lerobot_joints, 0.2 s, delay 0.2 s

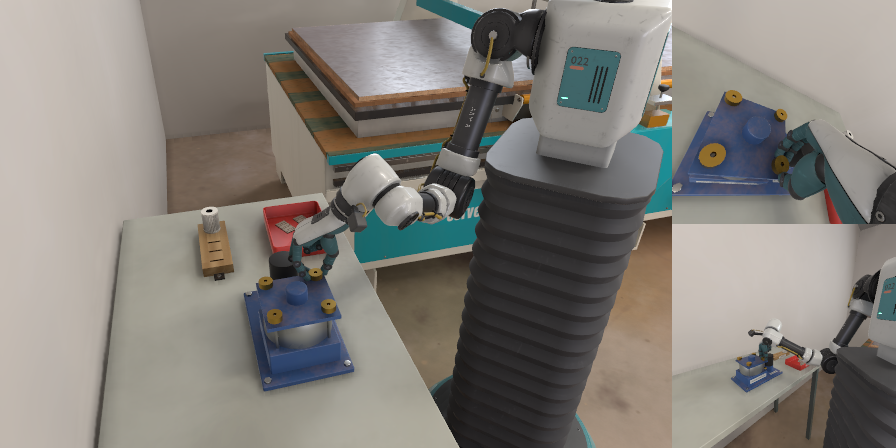R joints 13 6 103 -27 -98 56, 443 -354 138, 0 1 -100, 42 -91 -1, 13, tips 5 33 123, 24 61 124, 7 62 124, -10 43 56, -22 41 51. Torso joints 457. Base. Camera 1114 103 754, -72 -44 -53, -52 86 -1
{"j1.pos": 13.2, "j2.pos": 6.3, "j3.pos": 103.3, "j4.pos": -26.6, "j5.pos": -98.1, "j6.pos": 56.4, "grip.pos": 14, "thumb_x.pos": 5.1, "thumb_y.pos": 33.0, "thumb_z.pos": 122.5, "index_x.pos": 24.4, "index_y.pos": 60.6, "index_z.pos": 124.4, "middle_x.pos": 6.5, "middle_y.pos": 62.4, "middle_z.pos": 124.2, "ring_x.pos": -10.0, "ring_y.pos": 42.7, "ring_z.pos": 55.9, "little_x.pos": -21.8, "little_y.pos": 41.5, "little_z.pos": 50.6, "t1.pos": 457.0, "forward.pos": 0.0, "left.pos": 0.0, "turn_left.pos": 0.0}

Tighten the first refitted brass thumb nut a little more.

{"j1.pos": 17.9, "j2.pos": 3.4, "j3.pos": 96.4, "j4.pos": -34.4, "j5.pos": -104.1, "j6.pos": 68.5, "grip.pos": 1, "thumb_x.pos": 28.2, "thumb_y.pos": 59.5, "thumb_z.pos": 112.1, "index_x.pos": 21.1, "index_y.pos": 47.8, "index_z.pos": 119.8, "middle_x.pos": 5.1, "middle_y.pos": 52.2, "middle_z.pos": 120.4, "ring_x.pos": -10.1, "ring_y.pos": 43.0, "ring_z.pos": 55.7, "little_x.pos": -21.0, "little_y.pos": 40.6, "little_z.pos": 51.1, "t1.pos": 457.0, "forward.pos": 0.0, "left.pos": -0.1, "turn_left.pos": 0.0}
